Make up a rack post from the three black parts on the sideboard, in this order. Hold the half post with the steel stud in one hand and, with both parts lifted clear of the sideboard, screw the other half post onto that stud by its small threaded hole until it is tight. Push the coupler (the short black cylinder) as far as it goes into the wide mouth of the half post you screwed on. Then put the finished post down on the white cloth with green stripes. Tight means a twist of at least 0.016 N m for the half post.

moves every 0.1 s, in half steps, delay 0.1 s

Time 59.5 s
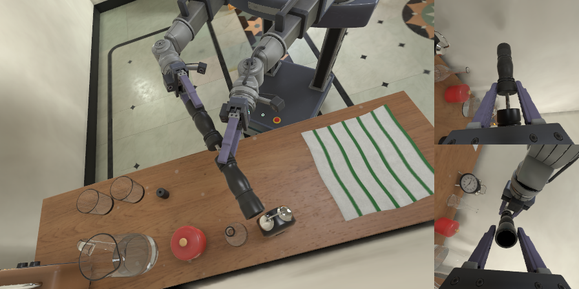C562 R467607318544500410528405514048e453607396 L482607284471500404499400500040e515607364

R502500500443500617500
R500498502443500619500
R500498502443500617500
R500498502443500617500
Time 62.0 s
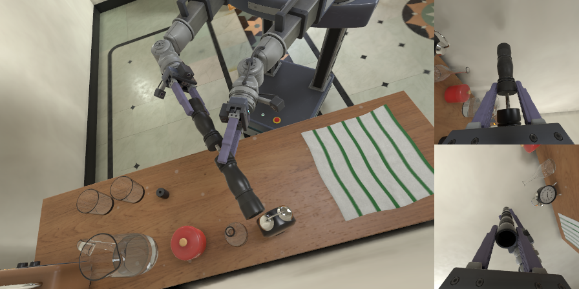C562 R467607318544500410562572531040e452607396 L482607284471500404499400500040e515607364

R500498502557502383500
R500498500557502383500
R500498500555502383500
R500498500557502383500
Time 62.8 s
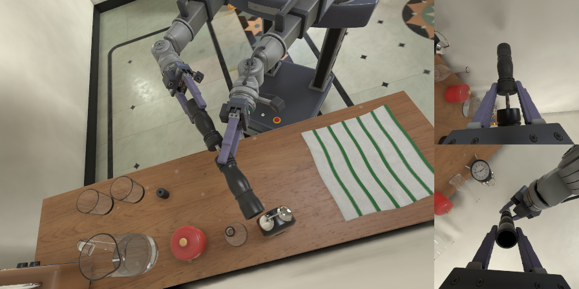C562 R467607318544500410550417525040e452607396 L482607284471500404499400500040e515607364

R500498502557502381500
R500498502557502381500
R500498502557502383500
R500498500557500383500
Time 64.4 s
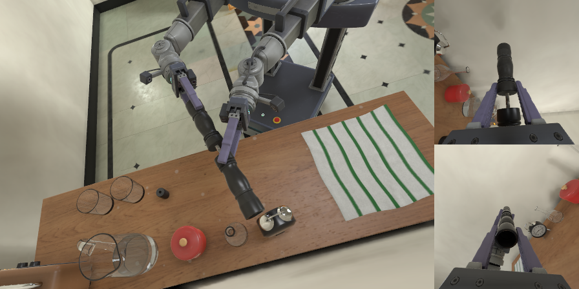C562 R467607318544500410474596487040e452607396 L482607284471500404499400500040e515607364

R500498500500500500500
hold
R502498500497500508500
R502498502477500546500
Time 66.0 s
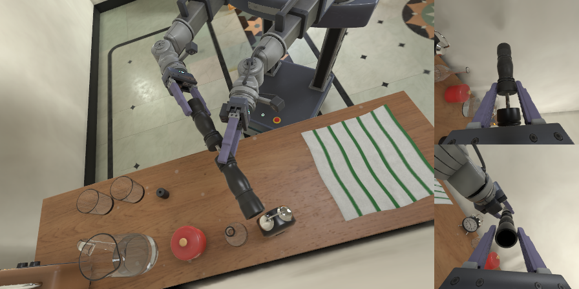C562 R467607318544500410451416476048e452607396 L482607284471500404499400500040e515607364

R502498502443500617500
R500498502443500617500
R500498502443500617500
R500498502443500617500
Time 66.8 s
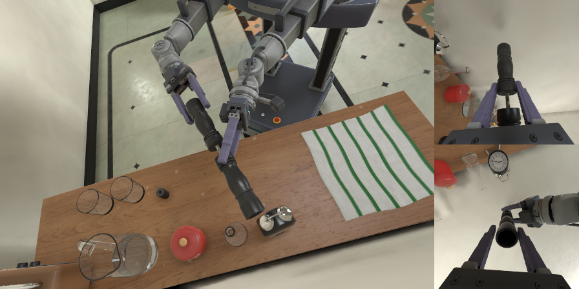C562 R467607318544500410584465541048e452607396 L482607284471500404499400500040e515607364

R500498502443500617500
R500498502443500617500
R500498500443500617500
R502498500443500617500
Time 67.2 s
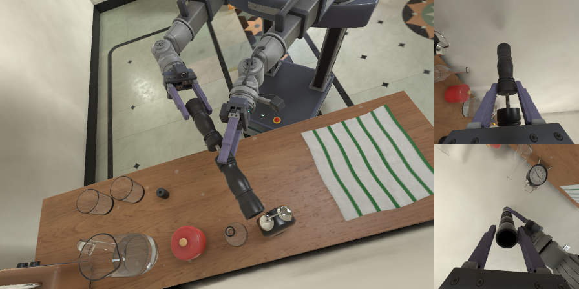C562 R467607318544500410577552538048e452607396 L482607284471500404499400500040e515607364

R500498500446500608460
R500498502463500573460
R500498502484500529460
hold
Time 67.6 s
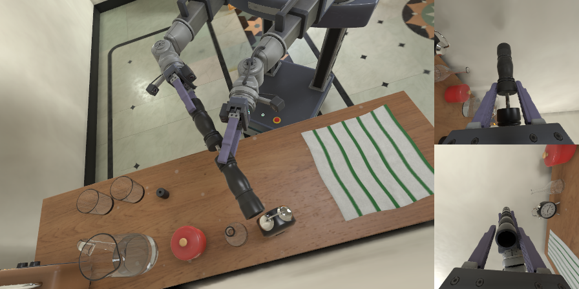C562 R467607318544500410526596513048e452607396 L482607284471500404499400500040e515607364

R500498500500500500460
hold
hold
hold
R502498502521500454500
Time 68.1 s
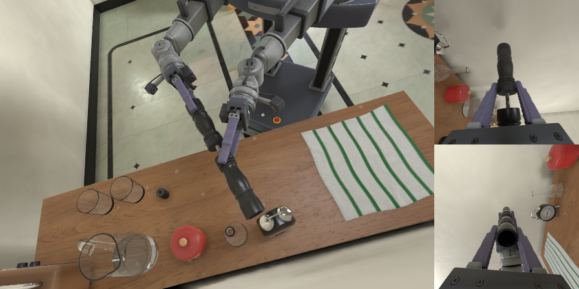C562 R467607318544500410520598510040e452607396 L482607284471500404499400500040e515607364

R502498502543500410500
R502498500555500385500
R500498500555500383500
R500498500557502383500
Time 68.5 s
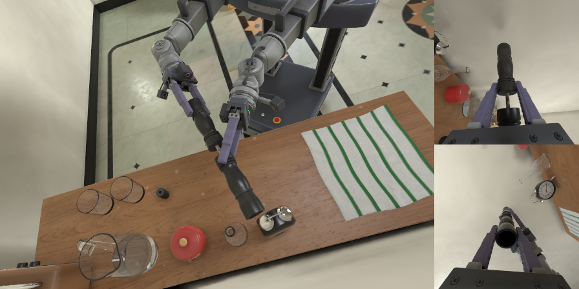C562 R467607318544500410569564534040e452607396 L482607284471500404499400500040e515607364

R500496500557502383500
R500496500557502381500
R500496500557502383500
R500498500557502383500
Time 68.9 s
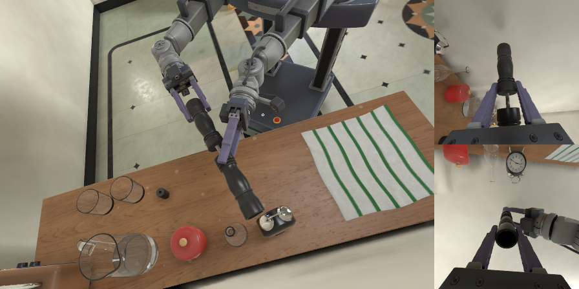C562 R467607318544500410588480543040e452607396 L482607284471500404499400500040e515607364

R500498500557502383500
R500498500557502383500
R498498500557502383500
R498498500557502383500 L502496502
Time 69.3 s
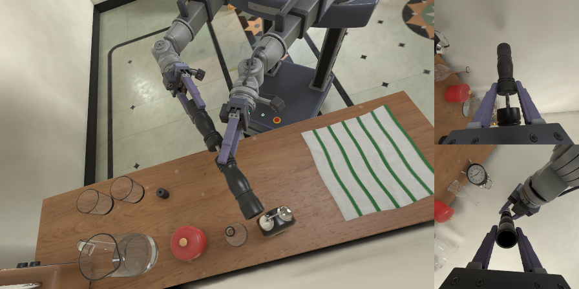C562 R468607318545500410541411520040e452607396 L482607284471500404499400500040e515607364

R500498500557502383500
R500498500557502383500
R500498500557502383500
R500498500557502383500
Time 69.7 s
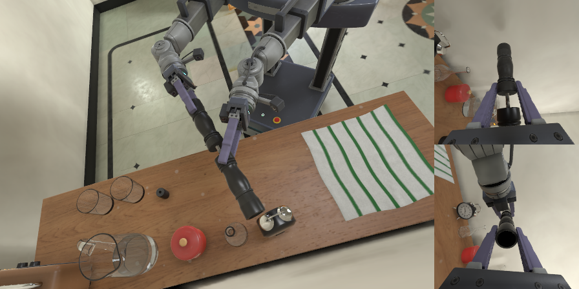C562 R467607318544500410463409482040e452607395 L482607284471501404499400500040e515607364

R500498500557502383500
R500498502557502383500
R500498502557500383500
R500498500557500383500
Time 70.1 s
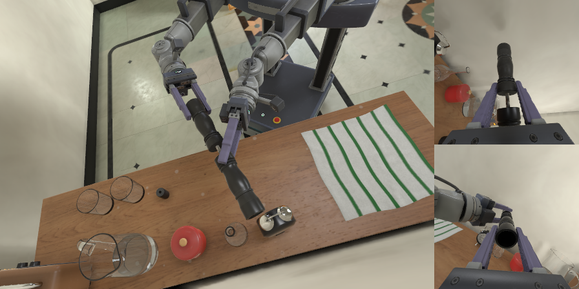C562 R467607318544500410413476457040e453607396 L482607284471500404499400500040e515607364

R500498500557500383500
R500498500557502385500
R500498502557502383500
R500498502557500385500
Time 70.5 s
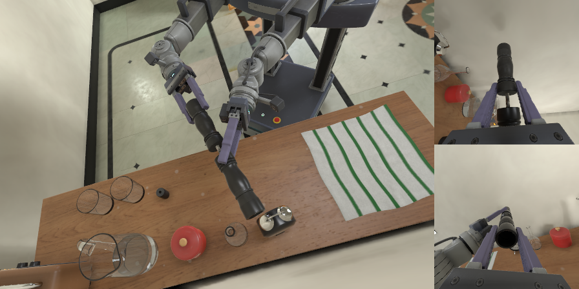C562 R467607318544500410429561465040e452607395 L482607284471500404499400500040e515607364

R500498500554500390510
R500498500535500429508
hold
R500498502502502494500
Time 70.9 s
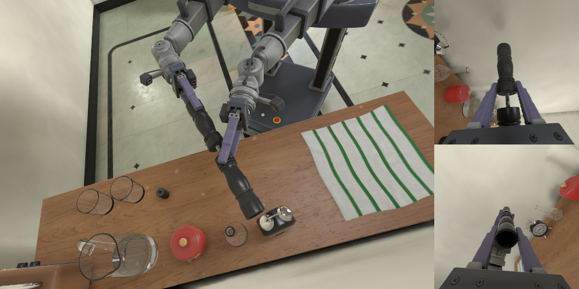C562 R467607317544500410480597490040e452607395 L482607284471500404499400500040e515607364

hold
R502498502500500500500
R502498500497500508500
R500498500477500546500
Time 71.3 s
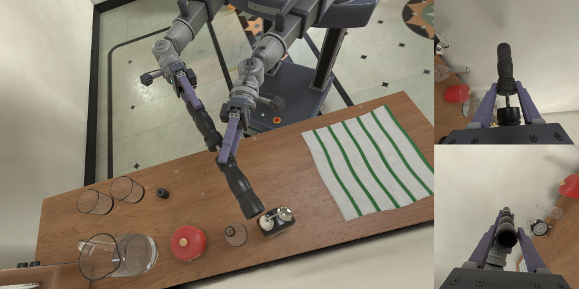C562 R467607318544500410480598490048e453607396 L482607284471500404499400500040e515607364

R500498500457500588500
R500498502446500610500
R500498502443500617500
R500498502443500617500
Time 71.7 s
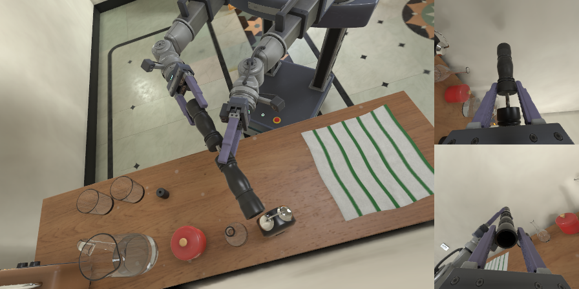C562 R467607318544500410431564467048e453607396 L482607284471500404499400500040e515607364

R500498500443500617500
R502498500443500615500
R502498500443500617500
R500498502443500619500
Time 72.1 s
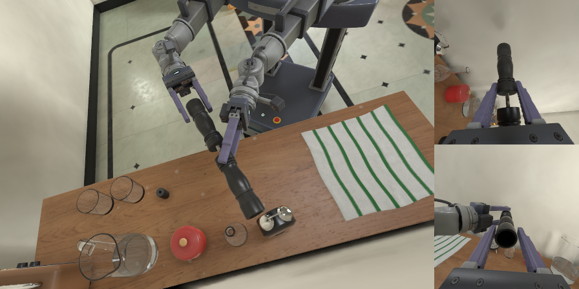C562 R467607317544500410412480457048e453607396 L482607284471500404499400500040e515607364

R500498502443500617500
R500498502443498617500
R500498500443498617500
R500498500443500617500
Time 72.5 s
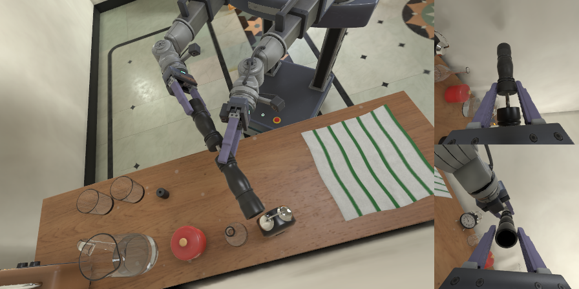C562 R467607318544500410460411480048e453607396 L482607284471500404499400500040e515607364

R502498502443500617500
R502498502443500617500
R500498502443500617500
R500498500443500617500
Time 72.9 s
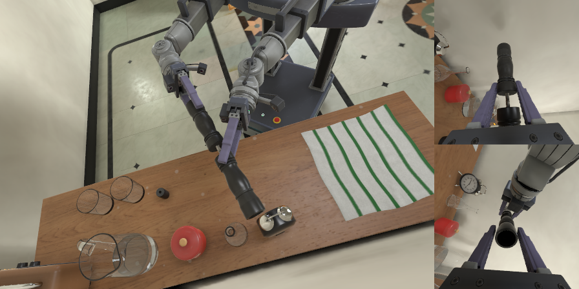C562 R467607318544500410538409518048e453607396 L482607284471500404499400500040e515607364

R500498500443500617500
R500500500443500617500
R500500502443500617500
R500498502445500615500
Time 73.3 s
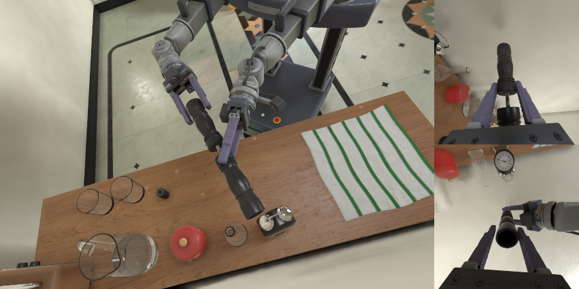C562 R467607317544500410587476543048e452607395 L482607284471500404499400500040e515607364

R502498502443500617500
R502498500443500619500
R500498500443500617500
R500498500443500617500
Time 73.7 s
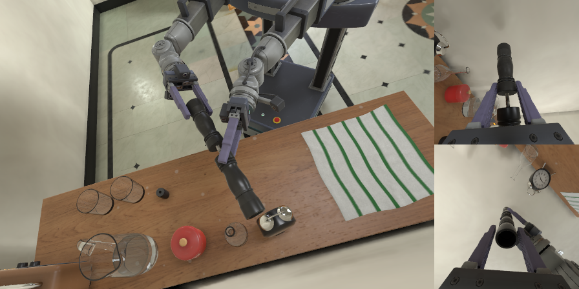C562 R468607317544500410571561535048e453607396 L482607284471500404499400500040e515607364

R500498502446500608460
R500498502463500573460
R500496502484500531460
hold
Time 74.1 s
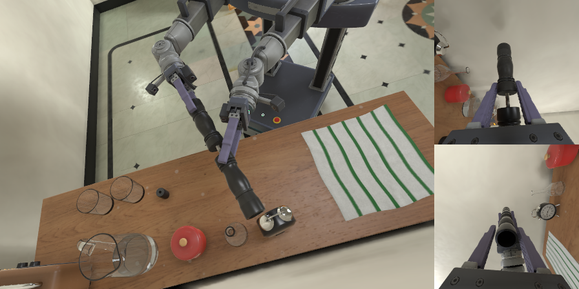C562 R467607318544500410520597510048e453607396 L482607284471500404499400500040e515607364

hold
R502498500500500498460
R500498500500500498490
R500498500500500500490
R500498502500500500490
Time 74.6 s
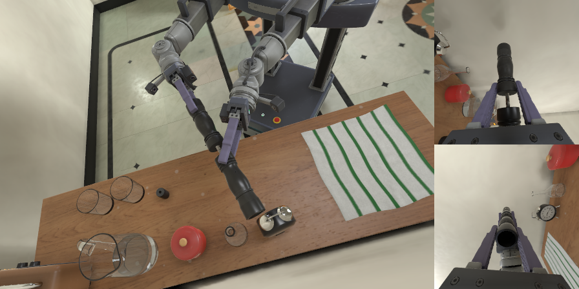C562 R467607318544500410520598510041e453607396 L482607284471500404499400500040e515607364

hold
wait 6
R500498500521500456500
R500498500543500410500
R500498500555500385500
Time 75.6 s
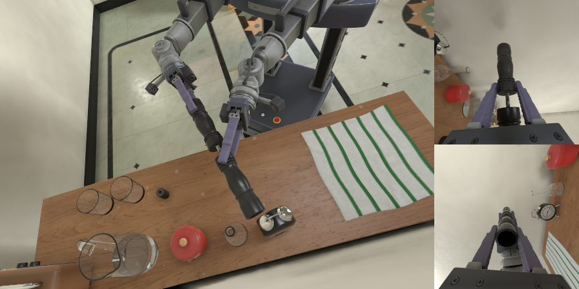C562 R467607318544500410521597511040e453607396 L482607284471500404499400500040e515607364

R500498500555500383500
R502496500555502383500
R500496500557502383500
R500496500555502383500
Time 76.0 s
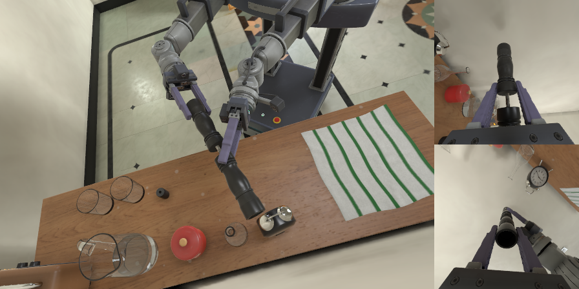C562 R467607318544500410584535541040e453607395 L482607284471500404499400500040e515607364

R500496500555500383500
R500496500555502383500
R500496500555502383500
R500496500557502381500
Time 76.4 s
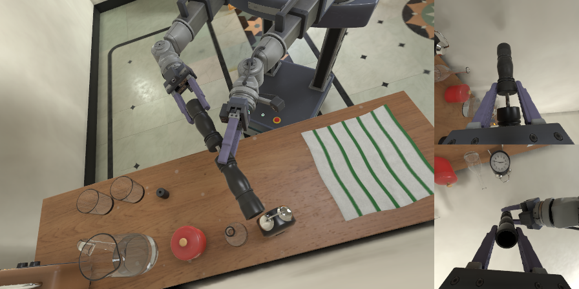C562 R468607318544500410577449538041e452607395 L482607284471500404499400500040e515607364

R500498500557502381500
R500498500557502383500
R500498500557502383500
R500498500557502383500
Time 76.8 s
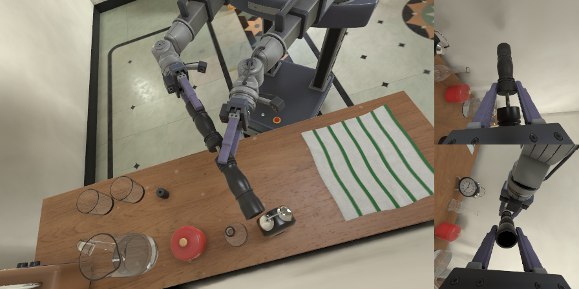C562 R468607318544500410512401506041e453607395 L482607284471500404499400500040e515607364

R500498500557502383500
R500498500557502383500
R500498500557500385500
R500498500557500383500
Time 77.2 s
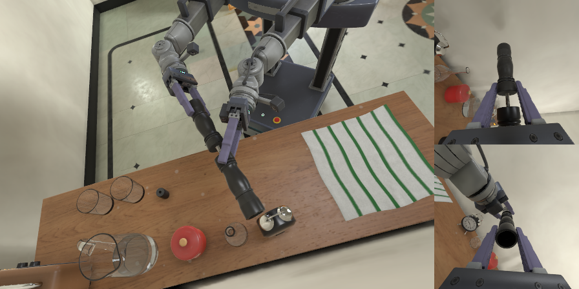C562 R468607317544500410445421473041e453607395 L482607284471500404499400500040e515607364

R500498500557502383500
R500498500557502383500
R500498500557502383500
R500500500557502383500
